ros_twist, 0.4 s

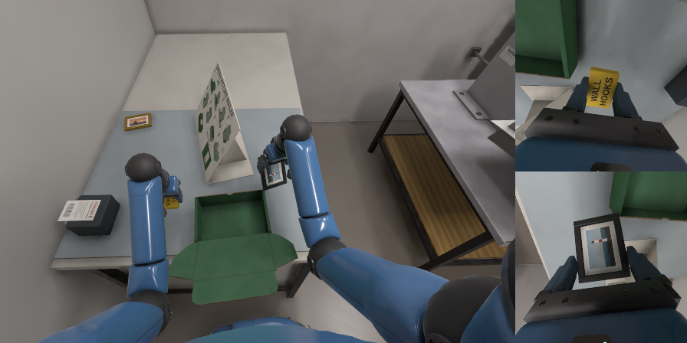R 600 -125 175, 27 16 -95, -29 95 7, 89. L 536 216 133, 21 0 -98, 4 100 1, 44. Base. Camera 104 -9 818, 59 -7 -80, -12 -99 0

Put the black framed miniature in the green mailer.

right_twist: {linear: {x: -0.063, y: 0.067, z: -0.011}, angular: {x: 0.61, y: 0.29, z: -0.98}}
right_gripper: {position: 0.079}
left_twist: {linear: {x: 0.000, y: 0.000, z: 0.000}, angular: {x: 0.00, y: 0.00, z: 0.00}}
left_gripper: {position: 0.042}
cmd_vel: {linear: {x: 0.000, y: 0.000}, angular: {z: 0.000}}
